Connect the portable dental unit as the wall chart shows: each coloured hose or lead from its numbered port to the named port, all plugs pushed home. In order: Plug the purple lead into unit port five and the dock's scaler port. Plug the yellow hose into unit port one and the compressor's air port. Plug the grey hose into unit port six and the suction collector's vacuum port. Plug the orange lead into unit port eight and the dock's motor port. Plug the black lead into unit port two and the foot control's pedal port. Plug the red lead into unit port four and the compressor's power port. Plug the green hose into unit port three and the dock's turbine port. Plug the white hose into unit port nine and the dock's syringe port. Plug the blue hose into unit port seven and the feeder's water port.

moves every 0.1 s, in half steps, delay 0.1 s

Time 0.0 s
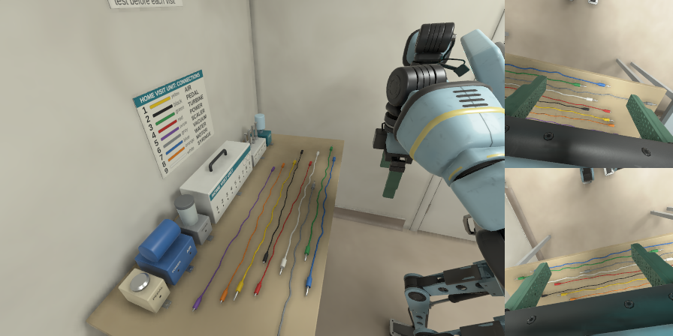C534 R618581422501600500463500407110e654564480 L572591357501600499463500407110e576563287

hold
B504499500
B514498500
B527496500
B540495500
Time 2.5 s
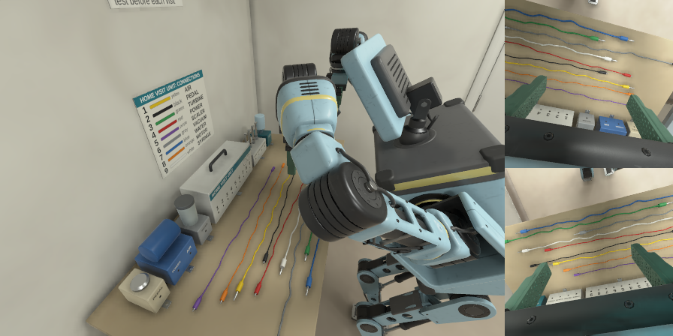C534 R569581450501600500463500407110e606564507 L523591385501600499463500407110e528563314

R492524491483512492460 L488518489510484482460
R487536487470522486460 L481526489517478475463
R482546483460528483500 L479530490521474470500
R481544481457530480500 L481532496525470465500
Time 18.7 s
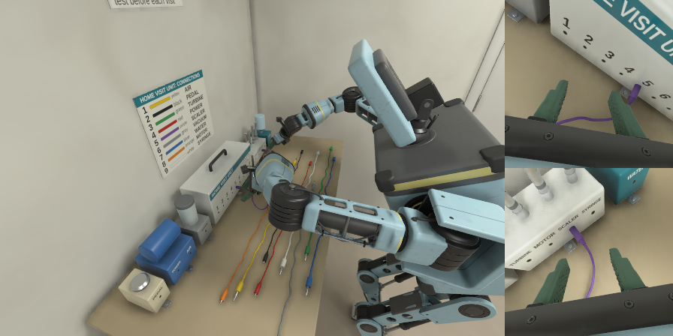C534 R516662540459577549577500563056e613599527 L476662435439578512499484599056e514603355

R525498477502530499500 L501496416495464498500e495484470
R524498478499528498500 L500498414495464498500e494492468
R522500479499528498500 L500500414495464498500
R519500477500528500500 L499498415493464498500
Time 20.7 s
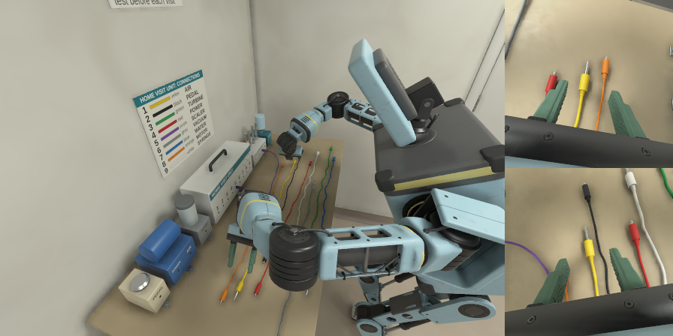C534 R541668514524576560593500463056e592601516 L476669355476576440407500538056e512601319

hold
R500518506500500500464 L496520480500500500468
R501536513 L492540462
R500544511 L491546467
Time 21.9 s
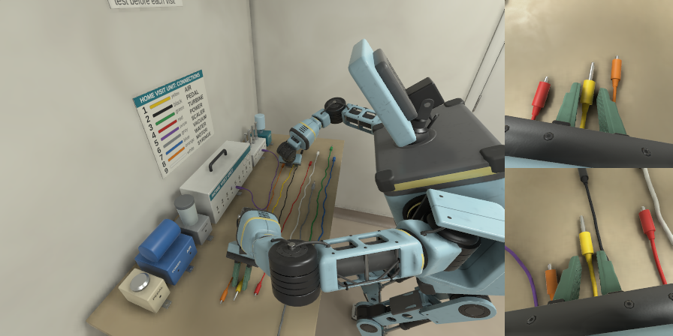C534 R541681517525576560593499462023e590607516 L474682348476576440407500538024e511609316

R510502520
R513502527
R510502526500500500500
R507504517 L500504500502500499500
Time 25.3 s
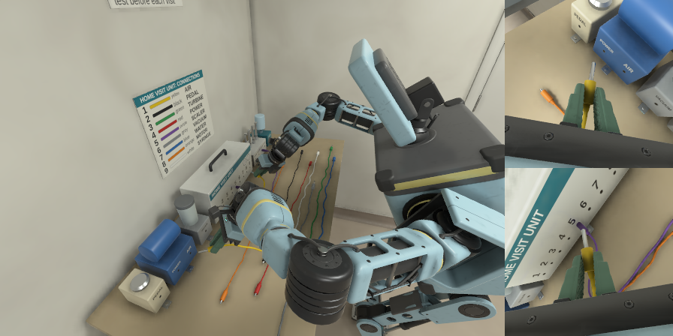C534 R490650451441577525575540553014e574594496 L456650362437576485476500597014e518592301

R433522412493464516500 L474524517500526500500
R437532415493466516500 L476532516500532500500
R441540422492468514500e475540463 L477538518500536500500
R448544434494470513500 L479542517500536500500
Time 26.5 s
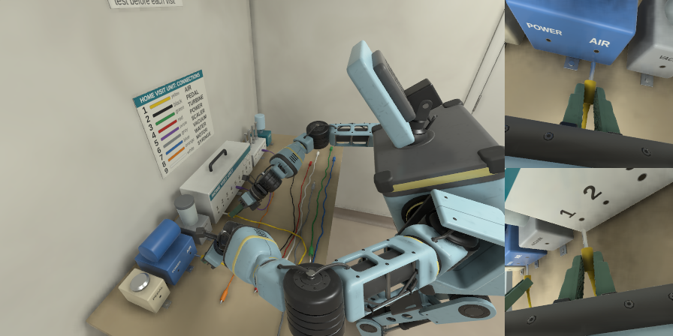C534 R463673419424563482530558576014e561618478 L444674371440576524537500593014e517604298

hold
hold
hold
R496502501 L493498503500502500500
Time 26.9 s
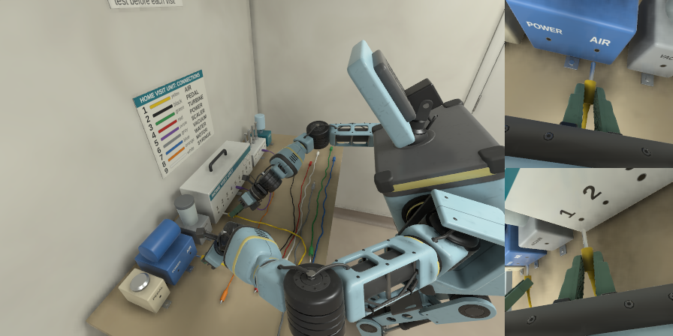C534 R464673419424563483530557576014e561618478 L444674371440576524537500593014e517604298

R490502502500502500500 L485496506500504500500
R486502503 L483498507
R485500506 L486500508
R486498508 L484500508
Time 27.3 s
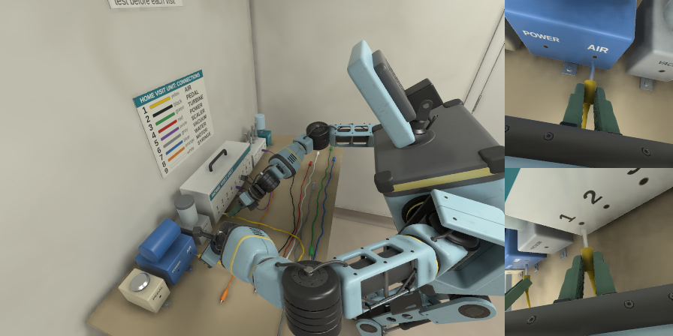C534 R462674419424563483531558576014e561619477 L442673372440576525539500592014e517604300

R481498507 L481500507
R478500509 L480500508
R478502511 L478500509
R477502511 L476500510
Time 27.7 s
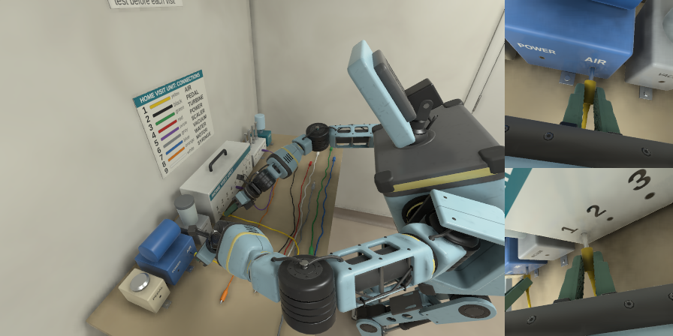C534 R457673421424563483530558576014e560619474 L438674373440576525539500592014e515605303

R473502513e496498478 L472500511
R467502515 L468500512
R467502515 L465502514
R469504514 L465502514
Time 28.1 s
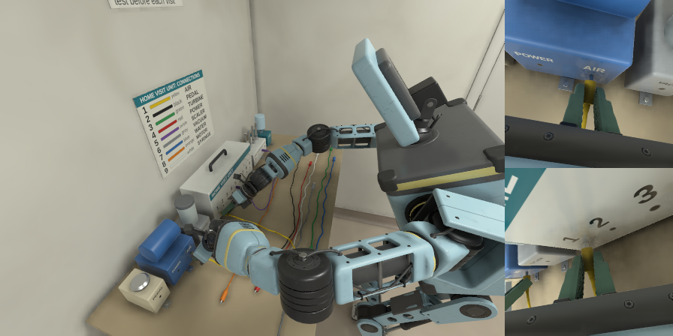C534 R454673422425564482531557576014e559619470 L435674374441577524539500592014e514605307

R478504511
L484500508501502502500
hold
hold
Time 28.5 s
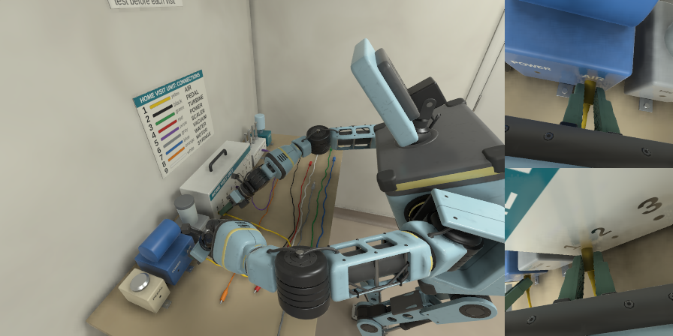C534 R452673422425563482531558576014e559620469 L433674375441577524539500592014e513606309

R493502505500500500500 L491500504501500502500
R500502500500500500510 L496500500500500500514
L498500501
hold
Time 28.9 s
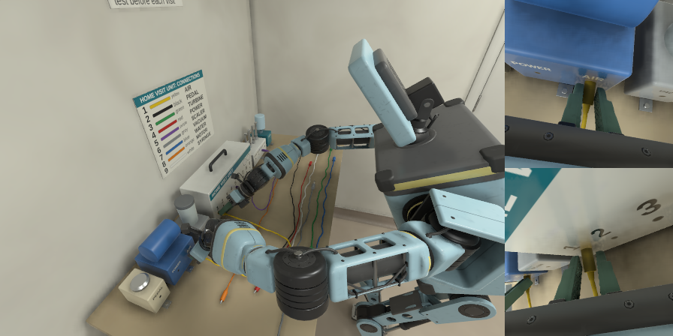C534 R452673423425563482531558576024e559619470 L432673375441577524539500592024e513605308

hold
R504496499 L503496497
R518478502 L512478493
R533458506 L523456489
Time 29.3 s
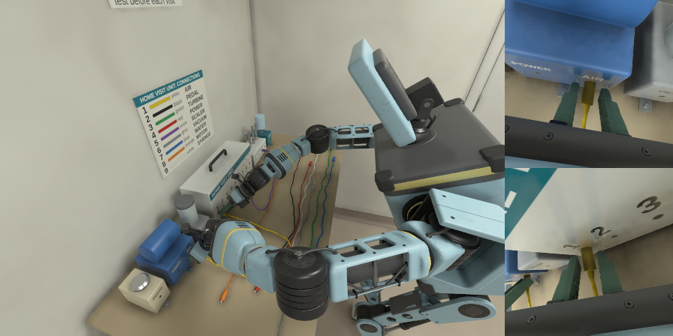C534 R453673423425563482531558576024e559619470 L433673375441577524539500592028e513605308

R547442511 L537440485
R557436514 L545436482
R560434522e529446564 L547436482e524462456
R562438525499500498532e535448561 L547440482500500500528
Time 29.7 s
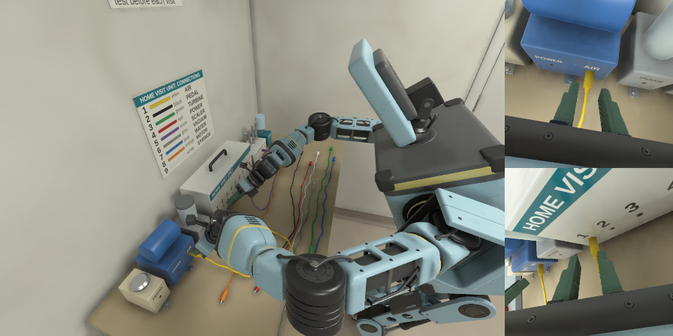C534 R462662425424563483531558576024e563610482 L440662372441577525539500592028e517600300

R564444533e539456562 L545444482
R565446539e546458563 L541448484
R563450546e550464562 L537452485
R559452552e554464560 L534452487
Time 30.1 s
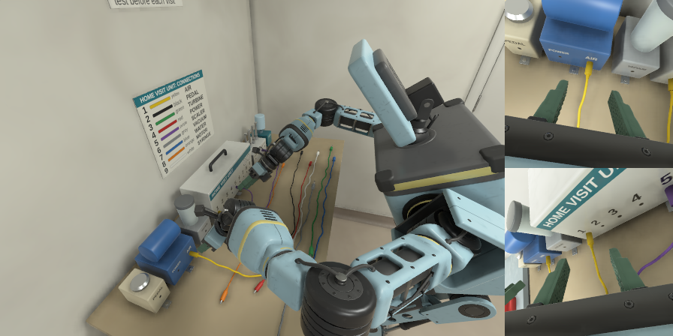C534 R478647433425563483531558576056e572600496 L451647368441577525539500592056e523593291

R558460555 L531460486
R554460554 L528460489
R545470549 L522470491
R535476540 L517478493
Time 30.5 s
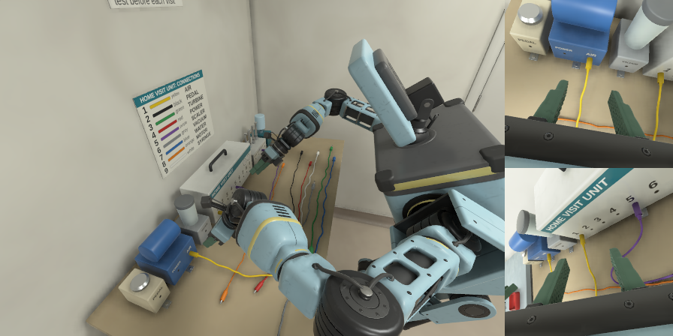C534 R490638445425563483531557576056e584594508 L458638365441577525539500592056e527591285

R517488521 L507488495
R504496505500500500500
hold
hold
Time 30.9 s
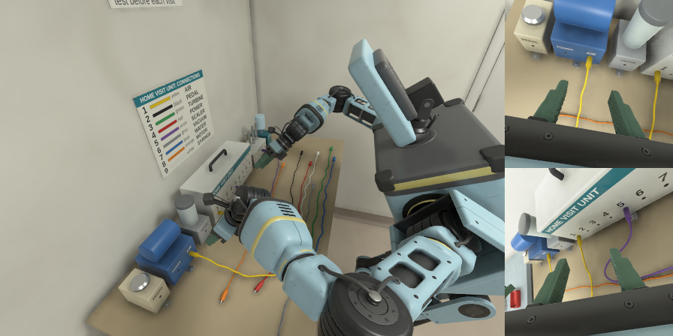C534 R494636449425563482531558576056e590592513 L459636364441577525539500592056e529590284

hold
B500495500
B501487500
L501500504 B502479500
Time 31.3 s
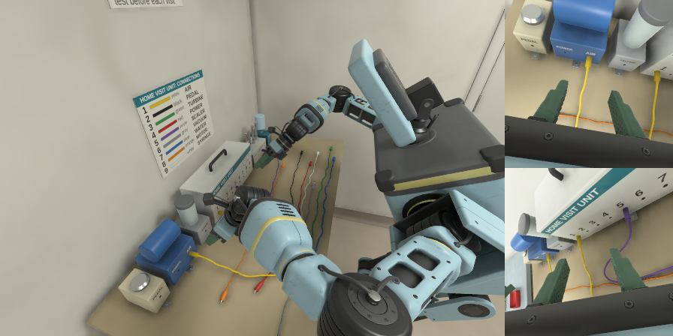C534 R494636449425564483531557576056e590592514 L460636365441577525539500592056e529590284

R501502508 B503474500
B503473500
B502477500
B501483500
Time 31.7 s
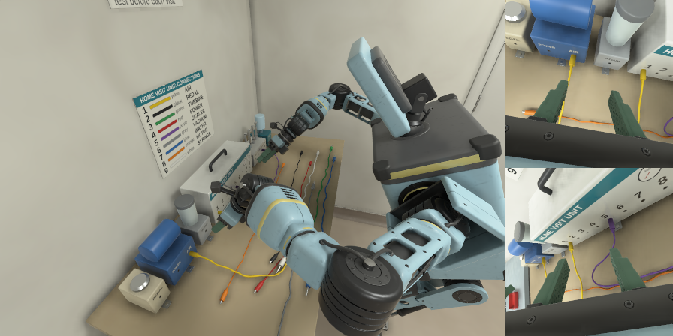C534 R497636462425564482531558576056e593593524 L463636377441577525539501592056e531590295

B501492500
hold
hold
hold
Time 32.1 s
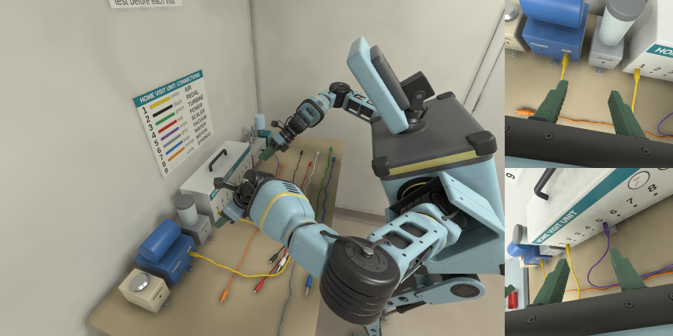C534 R498636464425564482531558576056e595593528 L464636380441577525539500592056e533590299

hold
hold
hold
hold
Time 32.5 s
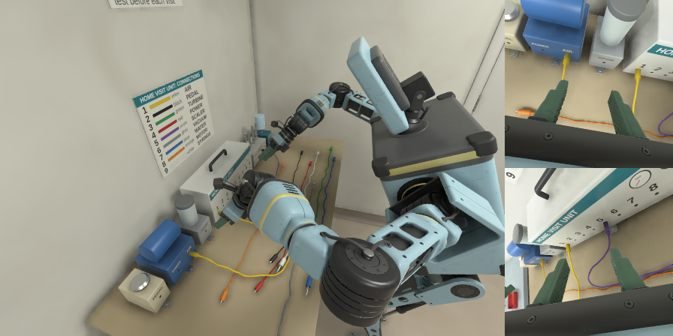C534 R498636464425564482531558576056e594593528 L464636380441577525539500592056e533590299

R515512500502514495500 L507510474500486500500
R532522500505528490500 L516520447500470500500
R540524497508532486500 L519524434501464502500
R540524497508534486500 L520524432501462502500e516528470
